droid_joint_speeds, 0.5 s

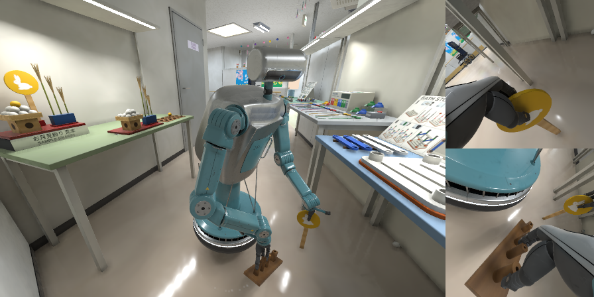R joints 20 27 -48 89 19 -52 -53, 342 -178 263, 14 -42 -90, -4 90 -43, 78, tips 15 4 125, 22 97 127, 5 96 126. L joints 33 6 -34 62 -17 -89 143, 441 252 267, 5 1 -100, 27 -96 0, 11, tips 15 -34 125, 21 -60 126, 4 -61 125. Torso joints 17. Base. Camera 545 -674 1036, -61 71 -37, 76 65 -1

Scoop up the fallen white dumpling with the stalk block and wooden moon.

[0.00, 0.00, 0.00, 0.00, 0.00, 0.00, 0.00, 0.34, 0.000, 0.000, 0.000, 0.000, 0.000, 0.000, 0.000, 0.000, 0.000, 0.00, 0.00, 0.00, 0.00, 0.00, 0.00, 0.00, 0.86, 0.000, 0.000, 0.000, 0.000, 0.000, 0.000, 0.000, 0.000, 0.000, 0.000, 0.000, 0.000, 0.000]
